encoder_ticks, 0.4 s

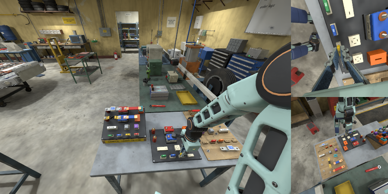R joints 2 20 14 137 -13 24 -93, 348 56 53, 0 -1 -100, 90 43 0, 8. Torso joints 399. Base. Camera 1 168 691, 75 30 -59, 37 -93 0
2075,2277,2204,3609,1904,2317,986,8,399,0,0,2048

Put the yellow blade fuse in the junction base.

2071,2286,2199,3609,1899,2307,992,0,399,0,0,2048
